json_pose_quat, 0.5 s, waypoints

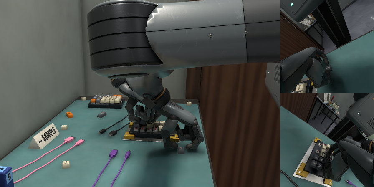R 456 -114 36, -1 2 -100, -100 4 1, 4, tips 17 31 107, 25 59 109, 6 44 66, -13 42 59. L 330 -33 8, 0 1 -100, 92 39 0, 9, tips 17 -29 108, 26 -64 109, 6 -44 75, -13 -40 66. Camera 243 672 348, 26 -93 -26, -96 -27 0
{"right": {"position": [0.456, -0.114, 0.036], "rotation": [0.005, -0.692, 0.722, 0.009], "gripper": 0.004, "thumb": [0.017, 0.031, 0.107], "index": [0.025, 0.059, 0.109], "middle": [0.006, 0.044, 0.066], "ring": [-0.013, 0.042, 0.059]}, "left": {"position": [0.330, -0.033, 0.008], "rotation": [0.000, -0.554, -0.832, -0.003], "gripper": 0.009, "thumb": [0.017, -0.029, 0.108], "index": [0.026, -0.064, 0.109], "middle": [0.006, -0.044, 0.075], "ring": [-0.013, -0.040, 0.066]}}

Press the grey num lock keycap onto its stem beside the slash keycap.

{"right": {"position": [0.456, -0.114, 0.035], "gripper": 0.000, "thumb": [0.018, 0.033, 0.106], "index": [0.025, 0.057, 0.108], "ring": [-0.013, 0.041, 0.059]}, "left": {"position": [0.330, -0.033, 0.001], "rotation": [-0.001, -0.554, -0.833, -0.003], "gripper": 0.005, "thumb": [0.017, -0.033, 0.108], "index": [0.026, -0.059, 0.109]}}
